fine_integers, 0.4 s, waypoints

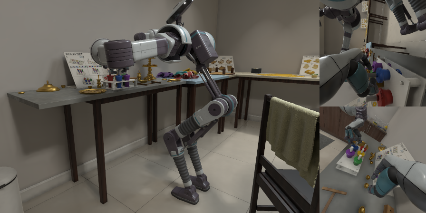R 614 46 998, 0 0 -100, 20 98 0, 12, tips 21 35 153, 23 81 155, 9 54 92. L 484 291 940, 61 -44 -66, 48 87 -13, 16, tips 24 -32 134, 25 -84 135, 9 -54 93. Base. Camera -654 1268 1047, 60 -77 -24, -79 -61 0
61445,4560,99792,3117,31248,44,1151,2132,3542,15285,2301,8062,15501,886,5404,9245,48414,29098,93994,5177,22716,-4075,1631,2413,-3229,13351,2547,-8350,13531,863,-5450,9278,0,0,0

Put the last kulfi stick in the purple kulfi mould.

61455,4544,99719,3117,31247,44,1182,2186,3670,15287,2296,8120,15429,884,5409,9261,45860,30996,96872,5115,22765,-4212,1613,2423,-3215,13351,2509,-8350,13520,865,-5458,9239,7,9,0
